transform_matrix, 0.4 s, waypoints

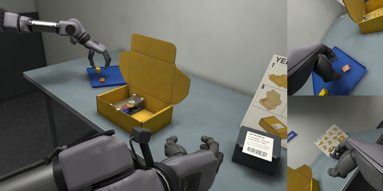R 638 -232 1014, 26 93 -27, 96 -27 -3, 47, tips 15 16 125, 23 78 125, 5 78 125, -14 78 122, -35 79 110. L 472 549 890, 7 -1 -100, -99 16 -7, 42, tips 15 -18 124, 23 -75 126, 5 -75 125, -13 -76 121, -34 -76 110. Base. Camera 465 -581 1317, 18 86 -47, 98 -19 4
right matrix: 0.101 0.961 0.256 0.638 0.250 -0.274 0.929 -0.232 0.963 -0.029 -0.268 1.014; gripper: 0.047; thumb: 0.015 0.016 0.125; index: 0.023 0.078 0.125; middle: 0.005 0.078 0.125; ring: -0.014 0.078 0.122; little: -0.035 0.079 0.110
left matrix: -0.158 -0.985 0.066 0.472 -0.987 0.158 -0.009 0.549 -0.002 -0.066 -0.998 0.890; gripper: 0.042; thumb: 0.015 -0.018 0.124; index: 0.023 -0.075 0.126; middle: 0.005 -0.075 0.125; ring: -0.013 -0.076 0.121; little: -0.034 -0.076 0.110
base: 0.000 0.000 0.000

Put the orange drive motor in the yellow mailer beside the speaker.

right thumb: 0.015 0.015 0.125; index: 0.023 0.078 0.126; middle: 0.005 0.078 0.126; ring: -0.013 0.078 0.122
left matrix: -0.107 -0.992 0.073 0.480 -0.994 0.107 -0.013 0.534 0.005 -0.073 -0.997 0.843; gripper: 0.043; thumb: 0.015 -0.019 0.124; index: 0.023 -0.074 0.126; ring: -0.014 -0.076 0.121; little: -0.034 -0.077 0.110
